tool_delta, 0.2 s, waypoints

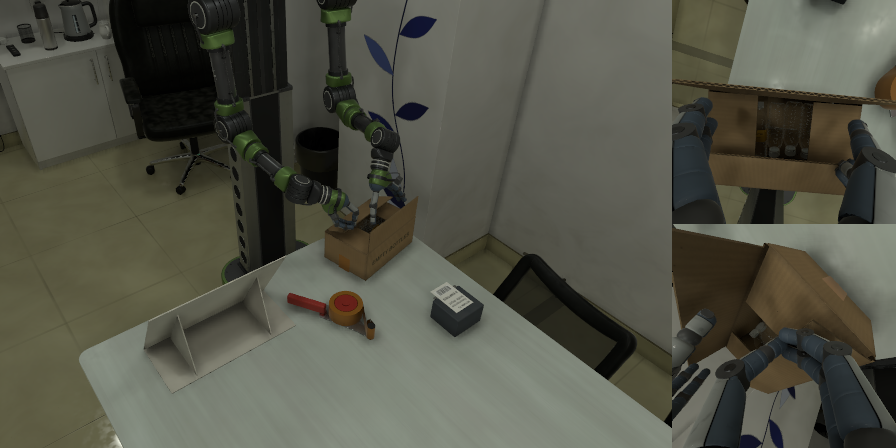R 80 1205 1519, 51 86 9, -86 51 -6, 0, tips 0 -5 145, 12 3 145, -12 4 146. L 202 1169 1551, 28 94 -20, -64 3 -77, 126, tips 0 81 142, 12 -82 142, -12 -81 143. Base. Camera 2131, 1 62 78, 100 -2 0

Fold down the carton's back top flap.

R508514537500500500500t500503499i500503501m500499499 L540513473496491470500t500495503i500506503m500505503 B499500500
